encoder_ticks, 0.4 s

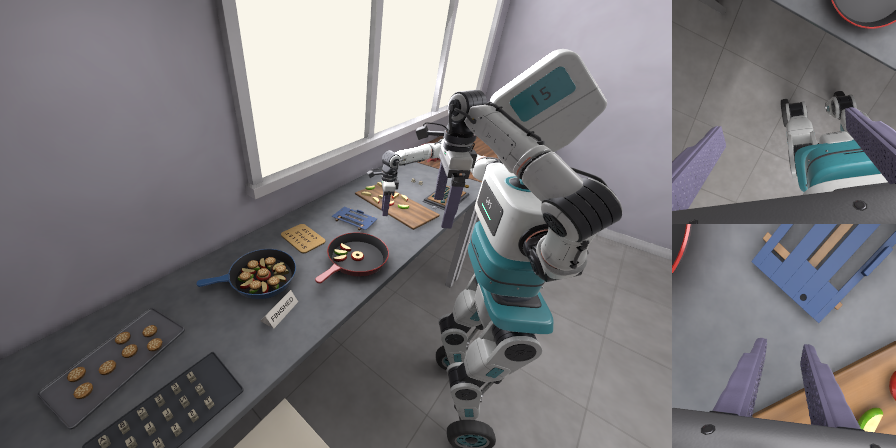R joints 86 67 -86 103 -92 90 30, 447 -361 948, 1 0 -100, 10 -100 0, 37. L joints 154 35 -108 94 143 -107 60, 326 164 1294, 0 0 -100, 0 -100 0, 128. Torso joints 389. Base. Camera 514 879 1718, 11 -82 -57, -99 -13 0
3022,2814,1072,3221,999,3071,2391,37,3799,2441,821,3122,3676,831,2726,128,389,0,0,2048

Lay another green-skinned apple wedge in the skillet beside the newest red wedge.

2994,3025,1091,3255,1012,3062,2291,37,3799,2441,821,3122,3676,831,2726,128,389,0,0,2048
